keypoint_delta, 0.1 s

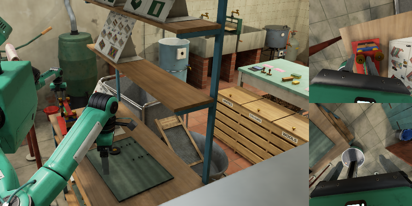R -158 611 812, 0 100 0, 5 0 -100, 110. L -703 931 1981, 0 100 0, 99 0 12, 34. Base. Camera 1957, 0 44 90, 100 0 0

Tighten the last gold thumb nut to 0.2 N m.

R500500500500500500500500500 L501500500491500523508500477 B500500500
